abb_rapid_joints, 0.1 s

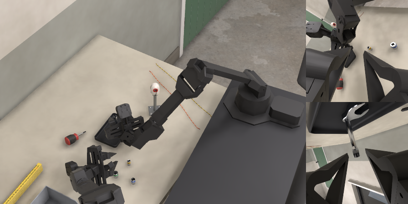R joints 53 54 79 -76 79 132, 512 -195 820, 75 -59 -30, 62 78 -1, 36. L joints 37 40 93 90 52 -12, 405 14 863, -11 -90 -42, -35 43 -83, 27. Camera -194 933 2268, 30 -63 -72, -90 -44 0
T_ROB_R: MoveAbsJ [52.9,54.4,79.1,-76.4,79.2,131.8], vmax, fine, tool0;
T_ROB_R: g_MoveTo 36.1;
T_ROB_L: MoveAbsJ [36.6,39.8,93.0,89.7,52.2,-12.4], vmax, fine, tool0;
T_ROB_L: g_MoveTo 27.3;

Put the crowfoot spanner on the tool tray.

T_ROB_R: MoveAbsJ [53.3,54.4,79.1,-75.8,79.5,131.4], vmax, fine, tool0;
